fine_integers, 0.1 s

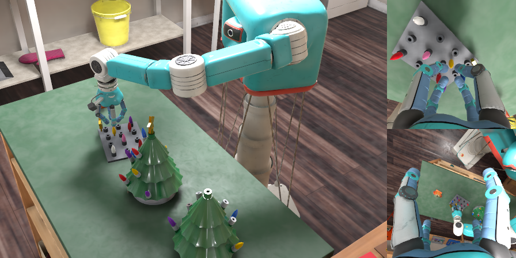R 340 -120 489, 0 0 -100, 1 100 0, 126, tips 0 -73 123, 72 0 123, 0 72 123, -72 0 123. L 563 164 75, 0 0 -100, 99 14 0, 20, tips 0 17 123, 17 0 123, 0 -17 123, -17 0 123. Base. Camera 534 1375 970, -15 -77 -62, -98 18 1
34034,-11968,48928,-169,-31400,-14,12610,0,-7255,12322,7237,0,12328,0,7237,12328,-7237,0,12328,56349,16405,7505,-20592,-23669,-11,2017,0,1672,12323,1669,0,12286,0,-1685,12284,-1722,0,12316,0,0,0

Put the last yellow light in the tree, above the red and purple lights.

34053,-11975,48917,-170,-31389,-17,12610,0,-7253,12323,7235,0,12329,0,7235,12329,-7235,0,12329,56247,16441,6649,-20595,-23689,-24,1991,0,1726,12288,1733,0,12278,0,-1658,12272,-1724,0,12322,2,0,2
